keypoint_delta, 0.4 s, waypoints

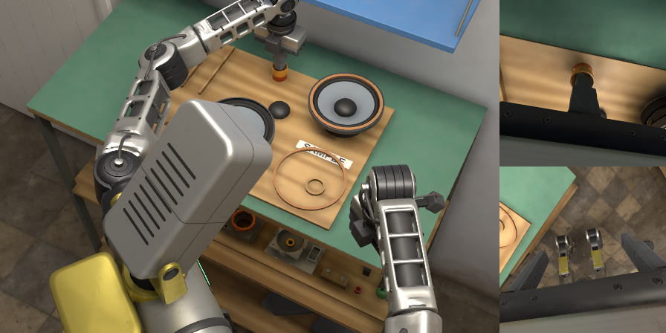R 184 1073 550, 0 100 0, 43 0 -90, 110. L 40 1225 1126, 0 100 0, 87 0 -50, 0. Base. Camera 1279, -2 83 56, 100 3 0

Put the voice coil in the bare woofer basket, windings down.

R500500500 L500509500512499493488499507 B500500500
